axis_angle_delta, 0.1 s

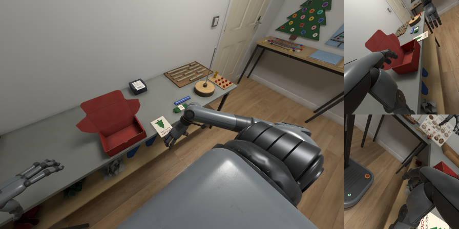R 327 -253 842, -1 -1 -100, 3 100 -1, 96, tips 17 -20 118, 30 113 120, 6 114 121, -19 114 117. L 423 303 976, 10 -18 -98, -46 87 -20, 96, tips 17 37 107, 32 -130 106, 6 -131 107, -20 -130 104. Base. Head -37 52. Camera 103 -45 1469, 50 -37 -78, -60 -80 0

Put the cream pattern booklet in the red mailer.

right position: 0.4 0.0 -0.2; rotation: -0.03 1.00 0.05 0.4; index: 0.0 0.1 0.0; middle: 0.0 0.0 0.0; ring: 0.0 0.1 0.0
left position: 0.5 0.0 -0.2; rotation: -0.03 1.00 -0.06 0.4; thumb: 0.0 0.1 0.0; index: 0.0 0.0 0.0; middle: 0.0 0.0 0.0; ring: 0.0 0.0 0.0
base: 0.1 0.0 0.0
